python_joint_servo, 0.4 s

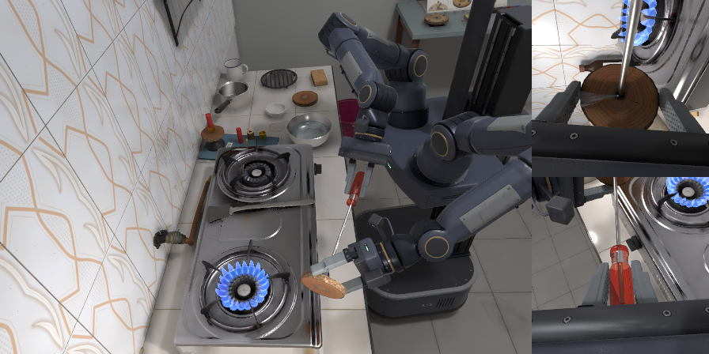R joints -32 64 55 79 96 -50 47, 375 347 271, 35 60 -72, 87 -50 0, 25. L joints 103 34 67 105 84 14 -57, 485 546 227, 94 6 -35, -35 1 -94, 92. Torso joints 480. Base. Camera 569 955 932, 1 -73 -69, -99 8 -11
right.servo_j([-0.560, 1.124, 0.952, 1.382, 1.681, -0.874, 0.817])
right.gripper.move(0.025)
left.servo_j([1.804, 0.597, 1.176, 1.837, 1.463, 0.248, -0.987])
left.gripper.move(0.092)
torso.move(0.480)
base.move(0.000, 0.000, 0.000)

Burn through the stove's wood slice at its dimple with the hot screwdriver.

right.servo_j([-0.460, 1.034, 0.971, 1.533, 1.689, -0.865, 0.864])
right.gripper.move(0.000)
left.servo_j([1.803, 0.596, 1.174, 1.837, 1.459, 0.250, -0.983])
left.gripper.move(0.082)
